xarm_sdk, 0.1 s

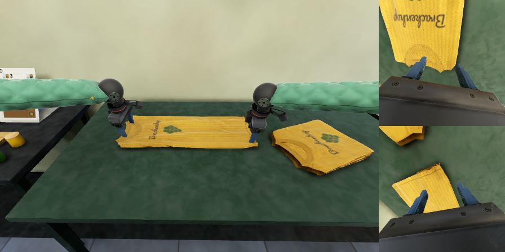R 742 -274 97, 23 -2 -97, -96 18 -23, 72. L 776 279 100, 23 -2 -97, -96 18 -23, 73. Base. Head 0 36. Camera 151 0 565, 81 0 -59, 0 -100 0
right.set_servo_cartesian([742.2, -273.8, 96.8, -166.8, 1.0, -100.3])
right.set_gripper_position(559)
left.set_servo_cartesian([776.0, 278.5, 100.1, -166.5, 1.0, -100.4])
left.set_gripper_position(561)
base.move(0.0, 0.0, 0.0)
head.move(-0.1, 35.5)

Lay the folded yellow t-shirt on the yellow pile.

right.set_servo_cartesian([742.8, -255.4, 99.8, -168.7, 1.6, -105.7])
left.set_servo_cartesian([793.3, 261.5, 104.6, -168.5, 1.7, -105.4])
base.move(0.1, -0.2, 0.0)
